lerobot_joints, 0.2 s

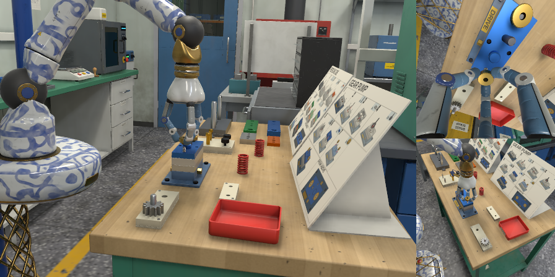R joints 130 -28 124 105 26 62 -22, 486 51 966, -1 0 -100, 99 12 -1, 23, tips 0 -19 146, 17 9 146, -17 10 146. Torso joints 497. Base. Camera 811 -840 1210, -28 93 -25, 96 29 4
{"j1.pos": 130.0, "j2.pos": -28.1, "j3.pos": 124.2, "j4.pos": 104.9, "j5.pos": 26.4, "j6.pos": 61.9, "j7.pos": -22.5, "grip.pos": 16, "thumb_x.pos": 0.0, "thumb_y.pos": -18.9, "thumb_z.pos": 146.5, "index_x.pos": 17.2, "index_y.pos": 9.3, "index_z.pos": 146.3, "middle_x.pos": -17.4, "middle_y.pos": 10.2, "middle_z.pos": 146.0, "t1.pos": 497.0, "forward.pos": 0.0, "left.pos": 0.0, "turn_left.pos": 0.0}

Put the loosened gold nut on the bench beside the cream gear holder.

{"j1.pos": 129.4, "j2.pos": -27.5, "j3.pos": 123.4, "j4.pos": 103.9, "j5.pos": 25.6, "j6.pos": 63.4, "j7.pos": -21.8, "grip.pos": 6, "thumb_x.pos": 0.0, "thumb_y.pos": -10.9, "thumb_z.pos": 142.4, "index_x.pos": 6.2, "index_y.pos": 4.3, "index_z.pos": 141.3, "middle_x.pos": -7.7, "middle_y.pos": 4.3, "middle_z.pos": 141.2, "t1.pos": 497.0, "forward.pos": 0.2, "left.pos": 0.0, "turn_left.pos": 0.0}
